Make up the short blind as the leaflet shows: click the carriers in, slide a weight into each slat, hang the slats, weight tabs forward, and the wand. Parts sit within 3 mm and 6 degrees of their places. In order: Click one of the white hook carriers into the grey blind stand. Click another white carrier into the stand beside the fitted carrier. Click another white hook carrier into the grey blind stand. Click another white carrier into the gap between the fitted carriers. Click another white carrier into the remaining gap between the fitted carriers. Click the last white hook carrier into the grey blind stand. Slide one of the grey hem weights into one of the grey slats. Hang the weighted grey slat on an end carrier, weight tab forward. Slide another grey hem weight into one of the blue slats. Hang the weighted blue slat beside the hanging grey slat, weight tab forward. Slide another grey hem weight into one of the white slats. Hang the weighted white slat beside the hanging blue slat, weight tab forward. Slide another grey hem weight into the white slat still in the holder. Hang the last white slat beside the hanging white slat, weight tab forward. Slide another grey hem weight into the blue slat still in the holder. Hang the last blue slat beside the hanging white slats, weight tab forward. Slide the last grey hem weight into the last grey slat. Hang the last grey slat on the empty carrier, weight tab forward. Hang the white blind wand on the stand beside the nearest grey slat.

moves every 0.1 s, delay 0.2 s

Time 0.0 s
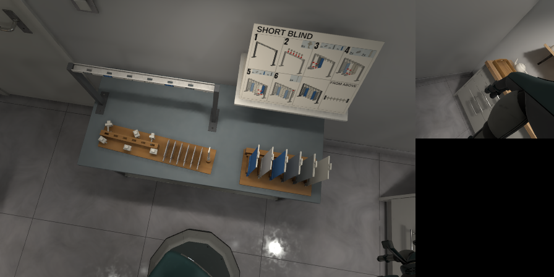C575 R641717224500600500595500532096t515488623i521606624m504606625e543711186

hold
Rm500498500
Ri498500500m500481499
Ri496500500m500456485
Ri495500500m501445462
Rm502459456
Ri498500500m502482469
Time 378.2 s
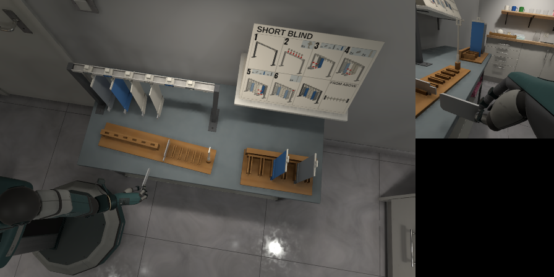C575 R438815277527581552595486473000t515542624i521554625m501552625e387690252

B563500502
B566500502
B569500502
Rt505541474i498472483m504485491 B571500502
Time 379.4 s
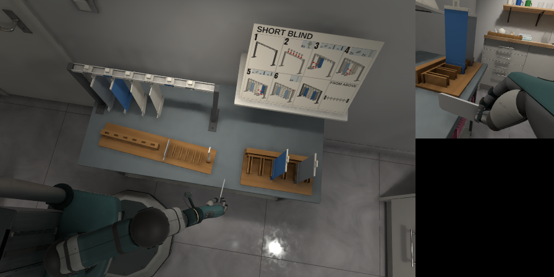C575 R521815265526581552596486474000t515542624i521554625m505553625e467690240

B559500502
B555500502
B549500502
B544500501
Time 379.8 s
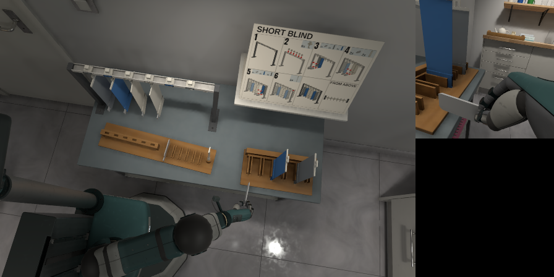C575 R547815262526581552596486475000t515542624i521554625m505553625e494690236

B538500501
B532500501
B526500501
B519500501
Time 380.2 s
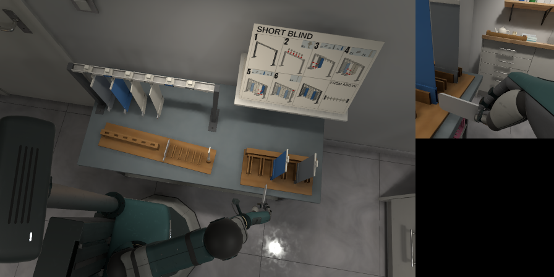C575 R567815260526581552596486475000t515542624i521554625m505553625e516690233

B512500500
hold
hold
hold
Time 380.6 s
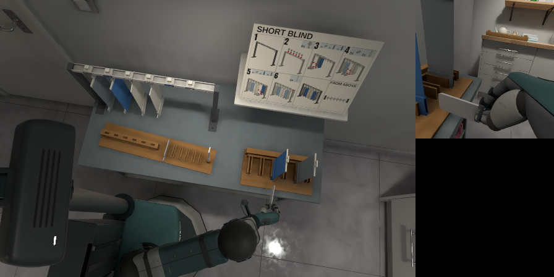C575 R572815259525581553596486476000t515542624i521554625m505553625e522690233

R498505504500499500500 B500500500
R497509508500498500500
R498507507
hold
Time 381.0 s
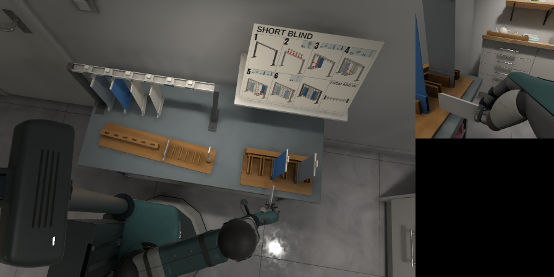C575 R571816260525581553596486477000t515542624i521554625m505553625e522691233

hold
hold
R502505505500499499500
R503509509501499499500
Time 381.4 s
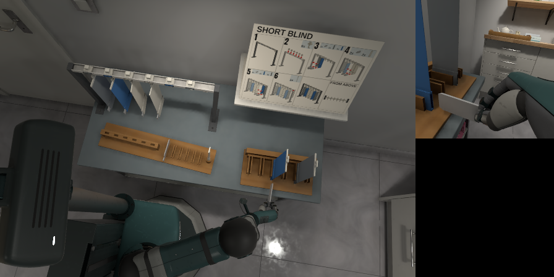C575 R571817262525581553596486477000t515542624i521554625m505553625e523693235

R503508510501499500500
R503504509501499500500
R503501508
R503501508500498500500
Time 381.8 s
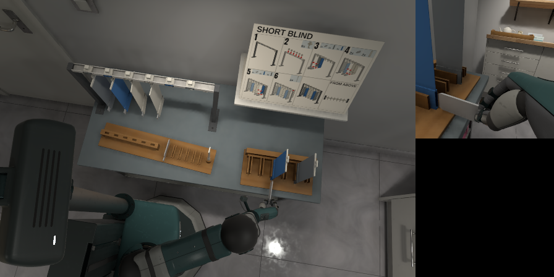C575 R572820265524580554597485479000t515542624i521554625m505553625e524696237

R503501509
R502500508
hold
hold
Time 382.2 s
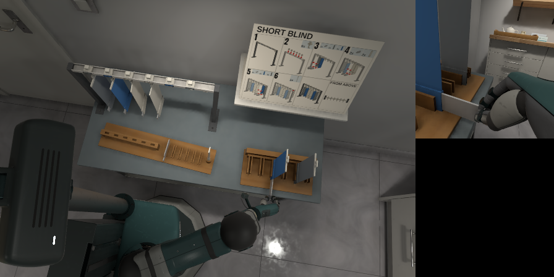C575 R573821269523580555597485481000t515542624i521554625m505553625e523697239

R500500500500500500500
hold
R500500501
R502500507500499500500
R504500513501498500500
R504500516501498500500
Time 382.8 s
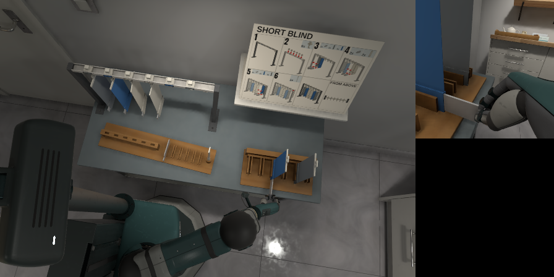C575 R574821270523580555597485481000t515542624i521554625m505553625e523697239

R503500517501497500500
R503500517t504540475m500484490
R503500516501497500500
R503500516
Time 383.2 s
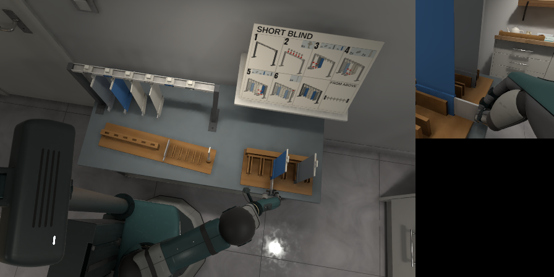C575 R575821276521580556598486484000t515542624i521554625m505553625e522698242

R502500514500498500500
R501500508
hold
hold
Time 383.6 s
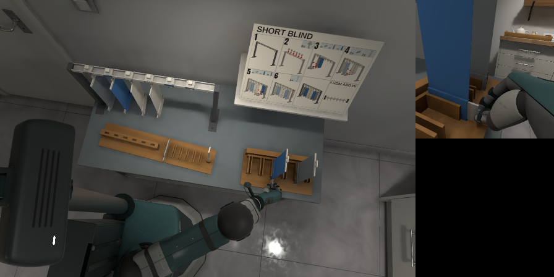C575 R576821283519579558598486488000t515542624i521554625m506553625e521699245

Rt502532483i498478489m499487493
R500500501500500500500t500512496i500492497m499495498
Rt500499500i500501500m501501500
Rt500497500i499503500m502503500
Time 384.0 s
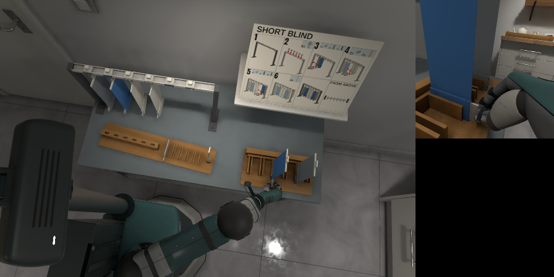C575 R576821283519579558598486488000t515541624i522554625m504553625e521699245

R499499500t500496499i500505499m501505499
Rt500492499i499508499m500508499
Rt500492500i500506500m499506500
Rt500495501i500502501
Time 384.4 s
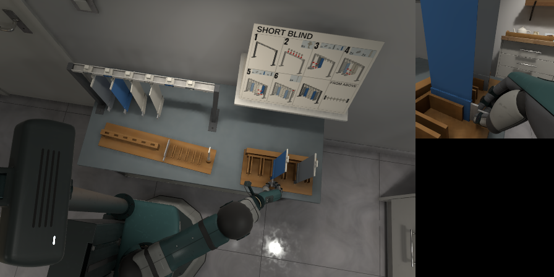C575 R576821283519579558598486488005t515538624i521558625m506557625e521699245

R500500498t500501501i500497501m499498501
R500500490500502500500t500501500i500498500m499500500
R500500483500503500500t500510498i500495498m500497499
R502501487t500505500i500494500m500495500
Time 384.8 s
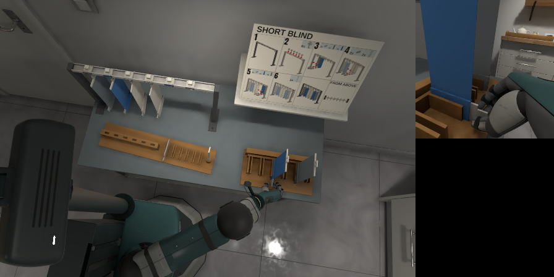C575 R576821282519579558598486487013t515533624i521560626m504561626e522699244

R504501495500501500500i500497500
R504500504t500501501i500497501m500496500
R503500509500499500500t500498500i500495500m500495500
R503500510500498500500t500499500m500495500
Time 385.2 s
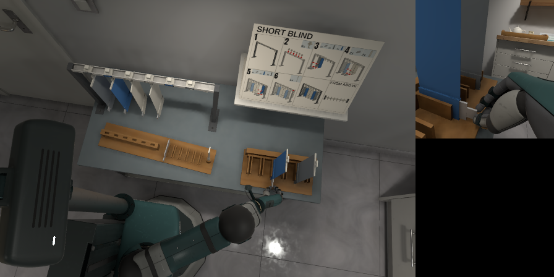C575 R577821279520579557598486485004t515537625i521556625m504556625e522699243

R502500507t501508498i500496498m500499499
R500500496500501500500
R498500488500502500500t501509498i500498499m500500499
R498500490
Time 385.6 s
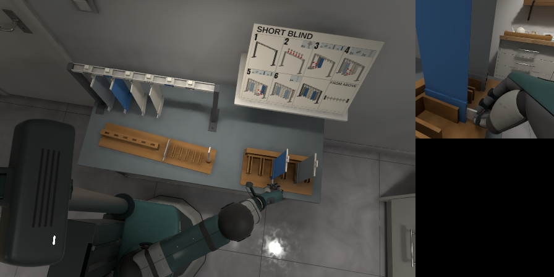C575 R578821281520580557598486486000t515540624i521551624m504553624e522699243

R499500496t501506498i499496499
Rt501506498i499495498m500499500
Rt501508498m500498500
R500498500501500500500t501508497i500494497m500498499
R499488500503501499500t501505498i500497498m500500499
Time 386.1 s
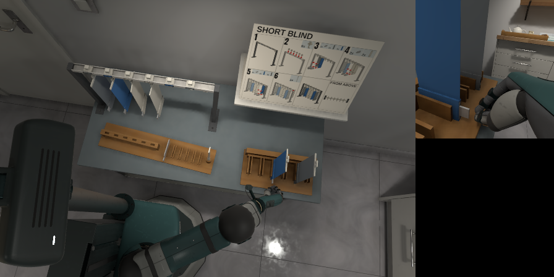C575 R577821278520580557598486485000t515542623i521552625m504552624e523699242

R499476501505502498500t501497500i500502500m500504500
R498461502508503497500t501493501i500505501m500506501
R497449503512504496500t500491501i500508501m500508501
R496442504515505496500t500493501m500506501
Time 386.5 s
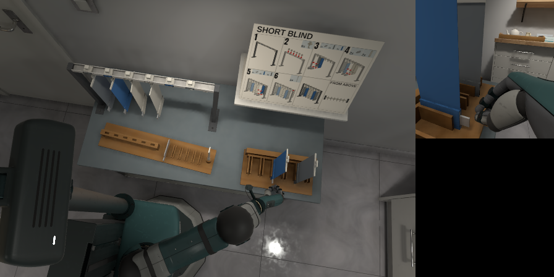C575 R577814279523576561597485482000t515542623i521553625m504554624e521695242

R495441505516505496500t500494500i500506500m500505500
R494442506517505496500i500503500m500503500
R494446506518504497500
R494454505516503497500
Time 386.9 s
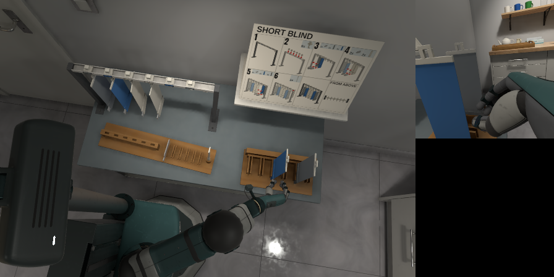C575 R576789281532560574595485471013t515533624i521561625m504561625e512681238

R495463505514502498500
R496474504510501499500
R497482503507501499500
R499491502504500499500
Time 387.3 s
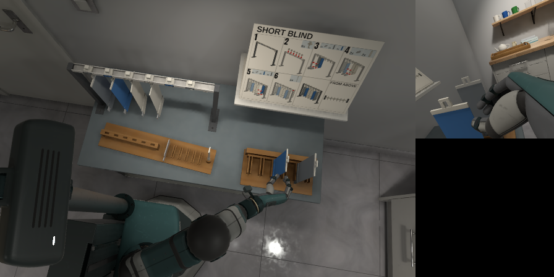C575 R574769283537541583593489464016t515532624i521562625m504562625e504671235

R500497501
hold
hold
R503504508500499500500
R507508516500498500500
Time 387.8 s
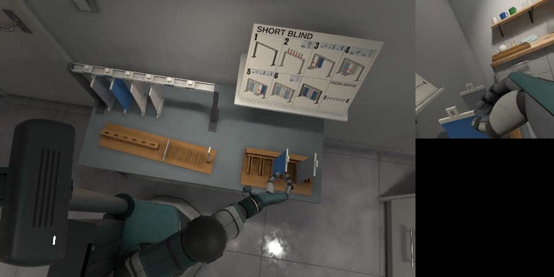C575 R573766284537537585593490463016t515532624i521562625m504562625e501669235

R509509519500498500500
R508507518501498500500
R506506515501498500500
R505506513
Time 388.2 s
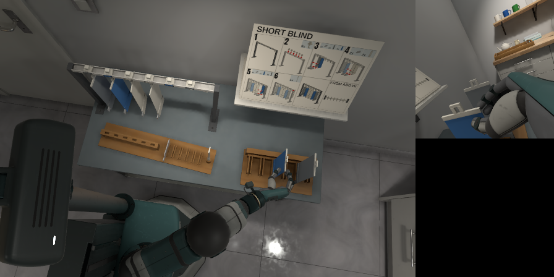C575 R576768289535537586593490466016t515532624i521562625m504562625e504672238

R505505511500499501500
R504504510500499501500
R502502506
hold
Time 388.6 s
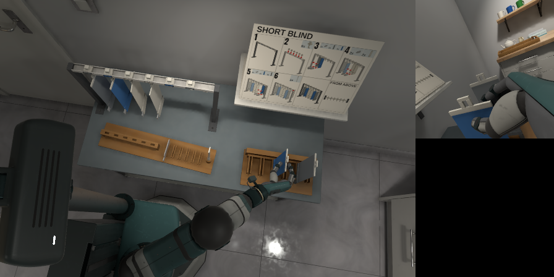C575 R578771295533536587594491468016t515532624i521562625m504562625e506675241

hold
Rt500504500i500495500m500496500
hold
Ri500495500m500496500
Rt500503500i500494500m500495500
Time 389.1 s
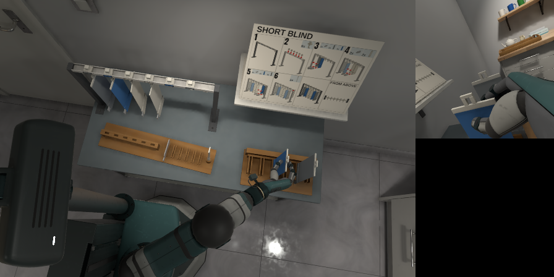C575 R578772297532536587595492469012t515533624i521560626m504560625e506676242

Rt500503500i500495500
Rt500503500i500494499m500495500
Rt500503500m500495500
Rt500503500i500498500
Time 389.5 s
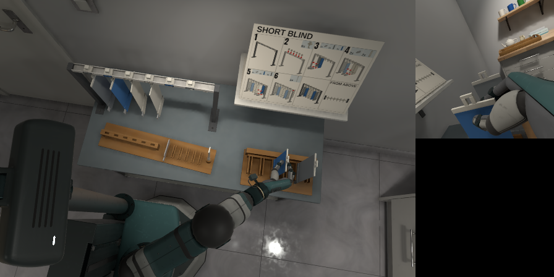C575 R578772297532536587595492469002t515537624i521553626m504555625e506676242

Rt501507498i499495498m500499499
Rt503524489i498484492m500494495
Rt505538478i498474485m501488492
Rt506539475i496473483m501487492
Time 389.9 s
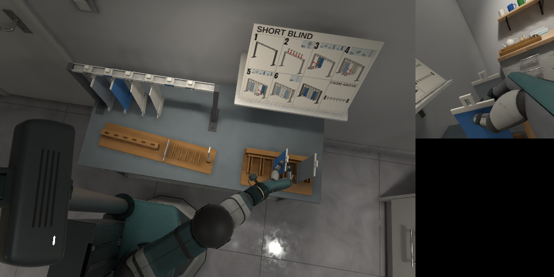C575 R578771297532536587595492469000t515539624i521551625m504552625e506676242

R500495499t505539475i494472484m500487493
R500487498i496471483
R498478498t506538476i497471482
R494471499m498486492
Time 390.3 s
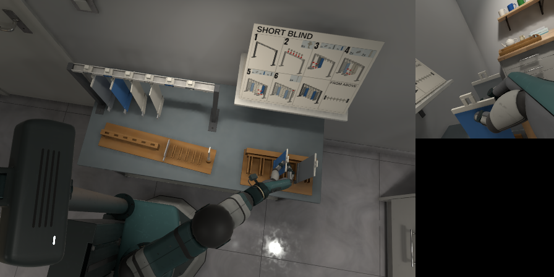C575 R578771297532536587595492469000t516542623i521551625m506551624e506676241

R492470500500499500500
R491476501
R493484502500499500500
hold
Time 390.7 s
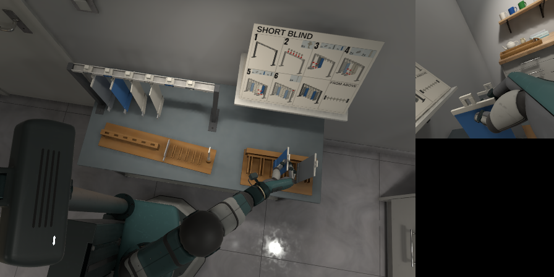C575 R576760296532536588595492469000t515542623i521550625m504551624e498668237

hold
R500500500
hold
R504495498
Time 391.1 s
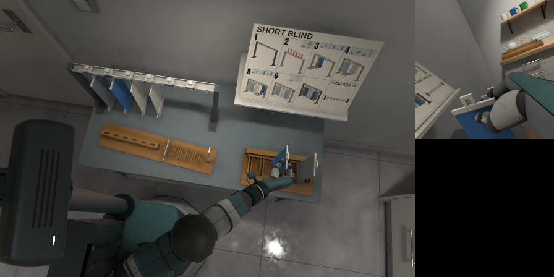C575 R575756297531536588595492470000t515542623i521550625m503551624e495665236

R511488494498502502500
R518480490496503505500
R523474486495504506500
R527471484494504506500
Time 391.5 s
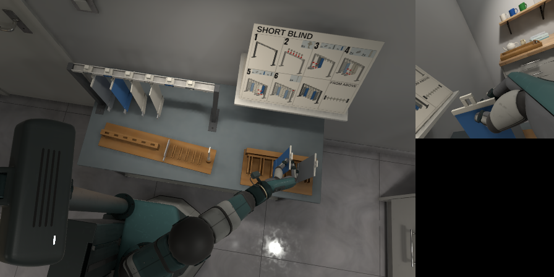C575 R579752295532540586594494468000t515542623i521550625m503551624e493662232

R528472482494504506500
R528473480494505506500
R529473479495505506500
R530475478495505506500
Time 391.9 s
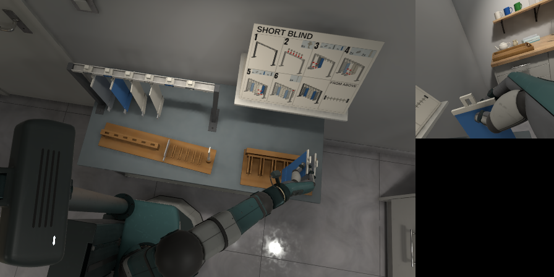C575 R589741289533549581593499463000t515542623i521550625m503551624e488658227

R531478476496505506500
R532482474497505504500
R533487472497506503500
R533494471498506502500
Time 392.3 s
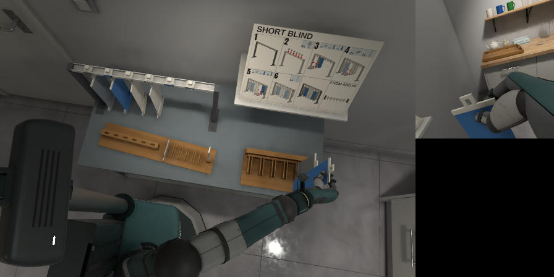C575 R602732280534557575590504456000t515542623i521550625m503551624e487657223

R533500470499506500500
R533505469500506499500
R532508468500506498500
R531510467500506497500
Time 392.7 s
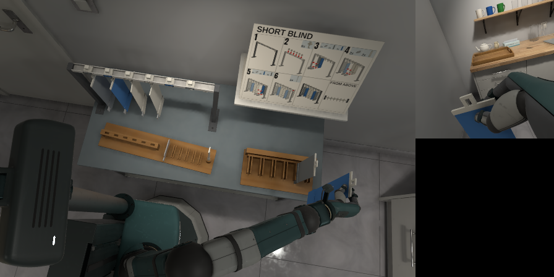C575 R616730268539559570586504448000t515542623i521550625m503551624e493660222

R529511467501506496500i497471482m502487493
R528513467501506496500
R527513466501506496500
R526513466501506497500
